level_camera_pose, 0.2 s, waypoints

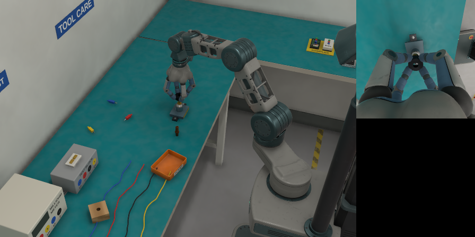R 9 1177 1515, 1 100 0, 28 0 -96, 30, tips 0 -24 156, 24 0 157, 0 25 156, -25 0 157. Camera 1275, 0 65 76, 100 0 0
R502794629501600500528500404030t500500500i500500500m500500500r500500500

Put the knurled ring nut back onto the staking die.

R502795629501600500528500404015t500529483i457500469m500459471r543500469
